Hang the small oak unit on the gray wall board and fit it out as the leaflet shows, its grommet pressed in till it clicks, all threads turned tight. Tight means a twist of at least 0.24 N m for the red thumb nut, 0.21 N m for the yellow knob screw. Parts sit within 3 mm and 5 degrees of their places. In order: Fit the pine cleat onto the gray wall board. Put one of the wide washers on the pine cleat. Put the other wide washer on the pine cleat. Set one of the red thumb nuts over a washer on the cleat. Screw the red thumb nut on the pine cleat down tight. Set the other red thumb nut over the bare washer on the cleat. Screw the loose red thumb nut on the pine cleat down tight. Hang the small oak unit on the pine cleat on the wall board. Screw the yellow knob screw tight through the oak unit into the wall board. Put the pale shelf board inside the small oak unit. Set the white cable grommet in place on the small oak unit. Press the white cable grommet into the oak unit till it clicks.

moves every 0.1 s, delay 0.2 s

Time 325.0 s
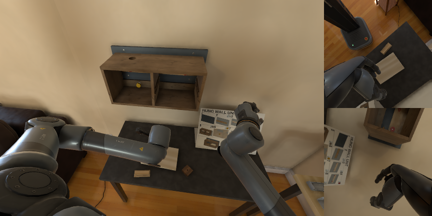C542 R594597347589532531473482595024t517518623i526574625m506544575r487540566e588615232 L494652346512561578512421560045t517484624i526423624m506422625r487460567e411583312 E523542

L495537497490501501500
L496537498492500500500
L498537498495500500500
L499537499498501500500
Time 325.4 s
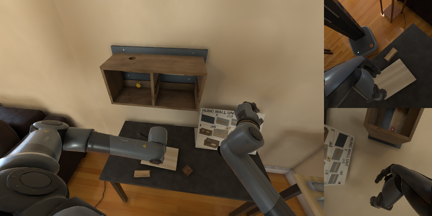C542 R594597347589532531473482595024t517518623i526574625m506544575r487540566e588615232 L492668345513573567514432572045t517484624i526423624m506422625r487460567e413587311 E523542

L499538500
L499539500
L500538500500500500500
L500538499
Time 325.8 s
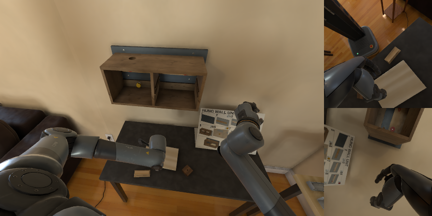C542 R594597347589532531473482595024t517518623i526574625m506544575r487540566e588615232 L492685345513574566515433573045t517484624i526423624m506422625r487460567e417594309 E523542

L500538499
L500535499
L500521500
L499507499
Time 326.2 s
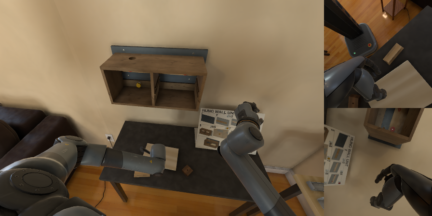C542 R594597347589532531473482595024t517518623i526574625m506544575r487540566e588615232 L492702345513574566515433573045t517484624i526423624m506422625r487460567e424602307 E523542

hold
hold
hold
hold
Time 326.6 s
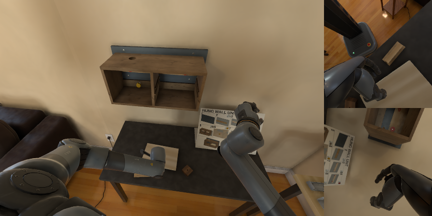C542 R594597347589532531473482595024t517518623i526574625m506544575r487540566e588615232 L492704344513574566515433573045t517484624i526423624m506422625r487460567e424603306 E523542

L501500501
L501500502
hold
hold
hold
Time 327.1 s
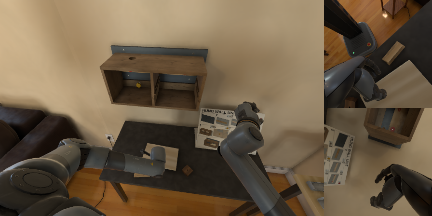C542 R594597347589532531473482595024t517518623i526574625m506544575r487540566e588615232 L492704345513574566515433573045t517484624i526423624m506422625r487460567e425603306 E523542

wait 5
L500507505494500501500
L501513511487501503500
L502515513485501503500
L503515511485501503500
L502513509488501503500
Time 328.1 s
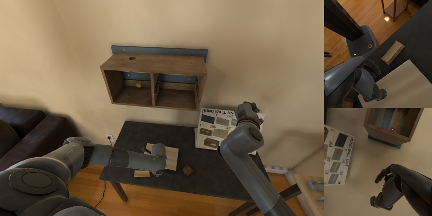C542 R594597347589532531473482595024t517518623i526574625m506544575r487540566e588615232 L493708348512582556517443580045t517484624i526423624m506422625r487460567e433603310 E523542

L501511505492500502500
L500510502495500501500
L500508501498500500500
L500505500
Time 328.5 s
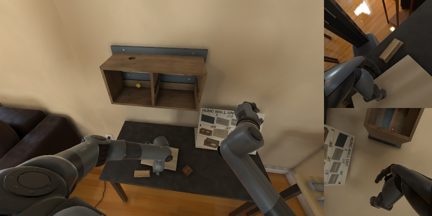C542 R594597347589532531473482595024t517518623i526574625m506544575r487540566e588615232 L493714350509590542520457588045t517484624i526423624m506422625r487460567e443604310 E523542

hold
hold
Li500499501
Lt500497500i500502501m500503500
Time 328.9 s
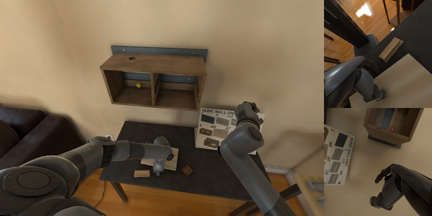C542 R594597347589532531473482595024t517518623i526574625m506544575r487540566e588615232 L493715351509590542520457588045t517485624i526424624m506422625r487460567e445605310 E523542

L500502501502500500500t500495500i500504500m500505500
L500502502505500499500i500505500m500505500
L500502502507500498500t500495500i499506500m500505500
L499502503507500498500t500495500m500505500
L500502503507500499500t500495500i500505500m500505500
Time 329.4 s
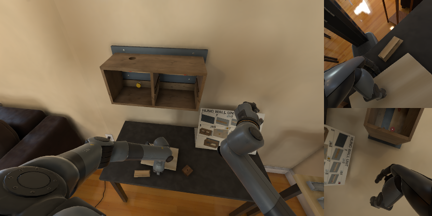C542 R594597347589532531473482595024t517518623i526574625m506544575r487540566e588615232 L493716351510588547519452586037t517481624i526429625m506428625r487460567e442605310 E523542

L500502502508500499500t500501500i500500499m500505500
L500502502508500498500t500501500i500499500m500505500
L500501503508500498500m500505500
L500500503508500498500t500491499i500503500m500502499r500500499
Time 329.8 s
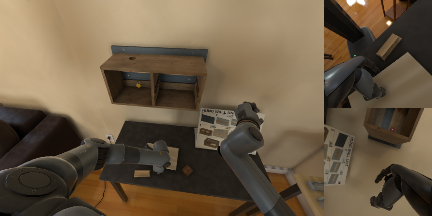C542 R594597347589532531473482595024t517518623i526574625m506544575r487540566e588615232 L493716353512582556518442580031t517480624i526431624m506434625r487460567e439606309 E523542

L500500502510500498500t502477495i499510498m500507497r500500497
L499499500513500498500t503466488i499516495m500513493
L499499498515500497500t503469488i499516495m500514494r500500497
L499498497515500496500t503473489i499517495m500517493r500500497
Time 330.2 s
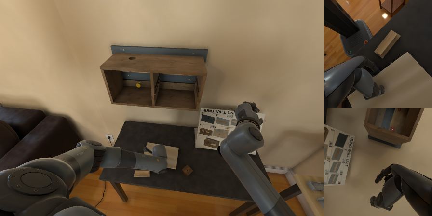C542 R594597347589532531473482595024t517518623i526574625m506544575r487540566e588615232 L494715354514572568516431570016t517469622i525436624m506437624r487460565e435607306 E523542

L499498496515500497500m500517492r500500497
L499498496515501497500t504476490i499514495m500517492r500500497
L499497496516501496500t504474489i499514495m500517493r500500497
L499497495516500496500t504472488i499514495
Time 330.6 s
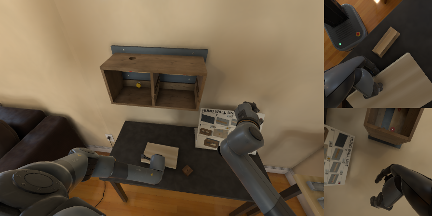C542 R594597347589532531473482595024t517518623i526574625m506544575r487540566e588615232 L494714353518554582512416553008t516466621i525441623m506441622r487460561e430611300 E523542

L499496494516500497500t504471488r500499497
L499495494516500497500t505470487i499513496m500515493
L499495495516500496500
L499495495516500496500t505470486i499513495r500499499
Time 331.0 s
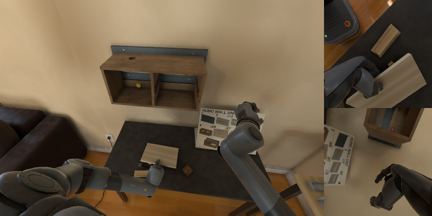C542 R594597347589532531473482595024t517518623i526574625m506544575r487540566e588615232 L493711351520532593508405531006t516466622i524443623m506443622r487459558e427615292 E523542

L499495495516501496500
L499495494516501497500
L499495495515500497500t504468485m500512494r500499499
L500496496509500498500
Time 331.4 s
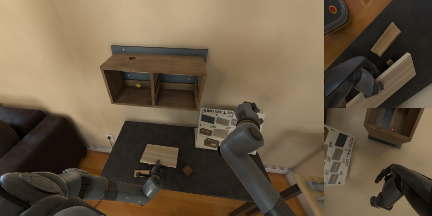C542 R594597347589532531473482595024t517518623i526574625m506544575r487540566e588615232 L493709349521509597503400509006t517467623i524444623m506445622r487458557e428618287 E523542

L500498499
hold
L500499501501500499500
hold
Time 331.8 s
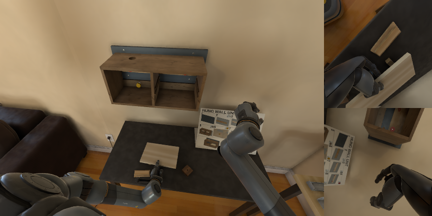C542 R594597347589532531473482595024t517518623i526574625m506544575r487540566e588615232 L493708348521501598501400501006t517467623i524444623m506445622r486457556e429619285 E523542

L500499500501500500500
Lt503468485m500511495
hold
hold
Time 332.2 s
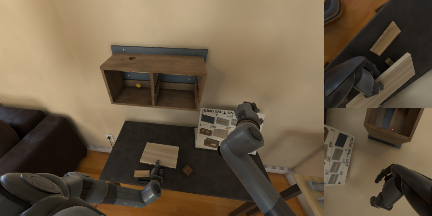C542 R594597347589532531473482595024t517518623i526574625m506544575r487540566e588615232 L493708349521501598500400501006t517467623i524444623m506445622r486457556e429619285 E523542

hold
hold
L500474497502500500500
L500449494503500499500
L498439494503499499500
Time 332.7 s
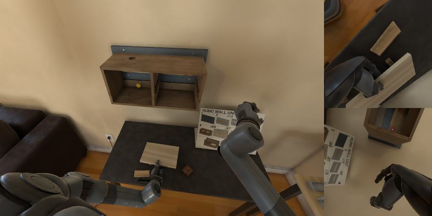C542 R594597347589532531473482595024t517518623i526574625m506544575r487540566e588615232 L493707348521500598500400500006t517467623i524444623m506445622r486457556e426618285 E523542

L498439493504499499500e470481505
L500439494
L501439495504499500500
L501439495
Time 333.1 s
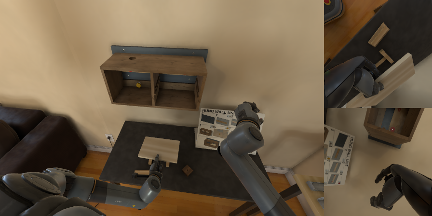C542 R594597347589532531473482595024t517518623i526574625m506544575r487540566e588615232 L492680346521497598499400498006t517467623i524444623m506445622r486457556e412610288 E523542

L503440494503498500500
L509440495502497501500
L516441496500496503500
L521442497500495503500
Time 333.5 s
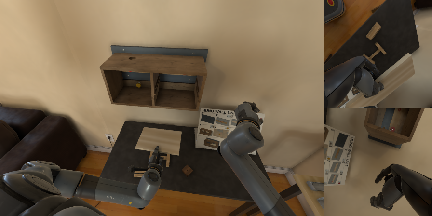C542 R594597347589532531473482595024t517518623i526574625m506544575r487540566e588615232 L493654343519496598500400496006t517467623i524444623m506445622r486457556e406604289 E523542

L523443497500495502500
L524443498
L524443499502497501500m500511496
L523446503504497502500
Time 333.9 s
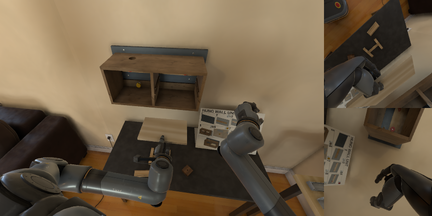C542 R594597347589532531473482595024t517518623i526574625m506544575r487540566e588615232 L501629342513498599504400498006t517467623i524444623m506445622r486457556e415608294 E523542

L522453509505498502500
L516469521504499501500
L509485530
L504495522
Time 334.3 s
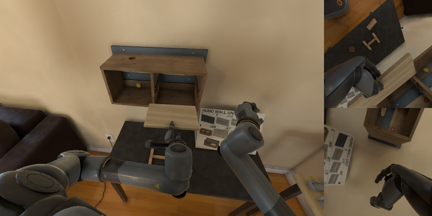C542 R594597347589532531473482595024t517518623i526574625m506544575r487540566e588615232 L511608345510494599506400493006t517467623i524444623m506445623r486457556e429608303 E523542

L500498508501500500500
hold
hold
hold
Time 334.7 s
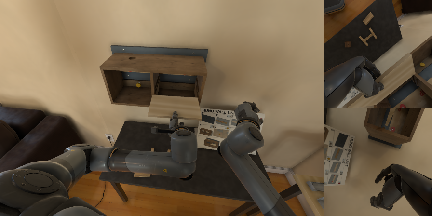C542 R594597347589532531473482595024t517518623i526574625m506544575r487540566e588615232 L512606352510493599507401493006t517467623i524444623m506445623r486457556e431607304 E523542

hold
L500500500
hold
hold
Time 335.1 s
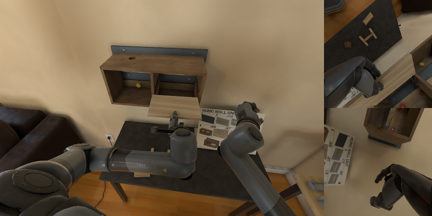C542 R594597347589532531473482595024t517518623i526574625m506544575r487540566e588615232 L512606352510493599507401492006t517467623i524444623m506445623r486457556e430607304 E523542

hold
hold
L500500503502501500500
L501501506503502499500
L501502507503503499500
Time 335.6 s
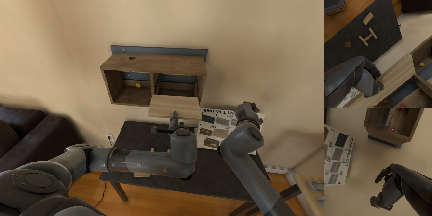C542 R594597347589532531473482595024t517518623i526574625m506544575r487540566e588615232 L513606353511492599507401492006t517467623i524444623m506445623r486457556e430607305 E523542

L500502506502503499500
Lt503467484i499511496
hold
hold
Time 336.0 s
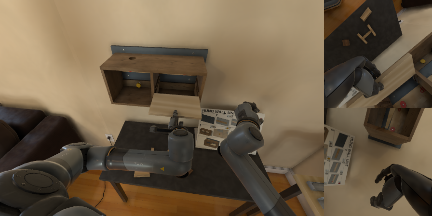C542 R594597347589532531473482595024t517518623i526574625m506544575r487540566e588615232 L513607355514490599505401489006t516467623i524444623m506445623r486457556e428605305 E523542

L500499500
hold
L500499500
hold
hold
